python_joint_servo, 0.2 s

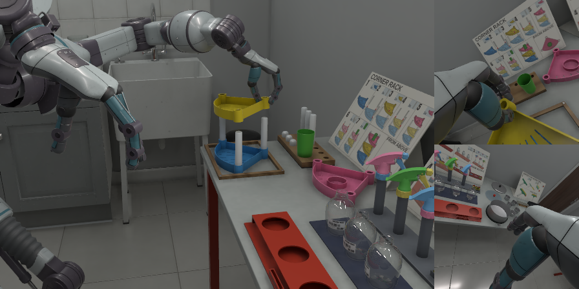R joints 106 65 -33 125 -104 105 -132, 614 -322 359, 0 0 -100, 100 0 0, 119, tips 21 -14 152, 30 130 154, 6 130 155. L joints 10 96 32 114 65 -77 64, 664 567 215, 1 0 -100, -83 -56 0, 18, tips 21 -41 152, 33 -79 154, 9 -81 154. Torso joints 321. Base. Camera 1031 -911 624, -32 88 -35, 94 34 -1
right.servo_j([1.854, 1.137, -0.583, 2.188, -1.824, 1.827, -2.310])
right.gripper.move(0.119)
right.move_thumb(0.021, -0.014, 0.152)
right.move_index(0.030, 0.130, 0.154)
right.move_middle(0.006, 0.130, 0.155)
left.servo_j([0.173, 1.671, 0.559, 1.986, 1.135, -1.340, 1.114])
left.gripper.move(0.018)
left.move_thumb(0.021, -0.041, 0.152)
left.move_index(0.033, -0.079, 0.154)
left.move_middle(0.009, -0.081, 0.154)
torso.move(0.321)
base.move(0.000, 0.000, 0.000)

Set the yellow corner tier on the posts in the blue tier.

right.servo_j([1.854, 1.137, -0.583, 2.188, -1.824, 1.828, -2.311])
left.servo_j([0.184, 1.629, 0.557, 1.977, 1.135, -1.316, 1.024])
left.gripper.move(0.003)
left.move_thumb(0.025, -0.069, 0.142)
left.move_index(0.032, -0.067, 0.150)
left.move_middle(0.008, -0.066, 0.149)
